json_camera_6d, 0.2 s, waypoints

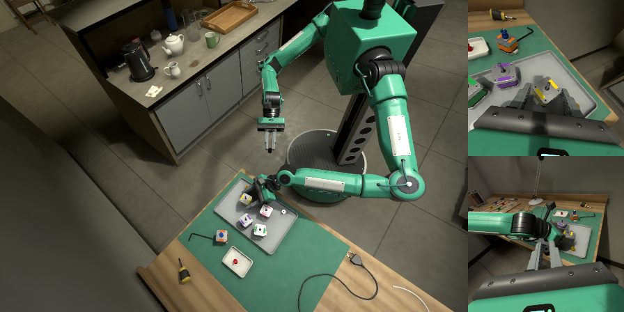R 148 -37 930, -6 98 -21, -99 -3 14, 15. L 55 185 967, -70 54 47, -21 -79 58, 62. Camera 1735, -10 -57 -81
{"right": {"position": [0.148, -0.037, 0.930], "rotation": [-0.131, -0.219, -0.967, -0.989, -0.034, 0.142], "gripper": 0.015}, "left": {"position": [0.055, 0.185, 0.967], "rotation": [-0.681, -0.309, -0.664, -0.210, -0.786, 0.582], "gripper": 0.062}}

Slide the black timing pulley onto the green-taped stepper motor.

{"right": {"position": [0.148, -0.037, 0.930], "rotation": [-0.131, -0.219, -0.967, -0.989, -0.034, 0.141], "gripper": 0.000}, "left": {"position": [0.055, 0.186, 0.967], "rotation": [-0.682, -0.308, -0.663, -0.210, -0.786, 0.581], "gripper": 0.071}}
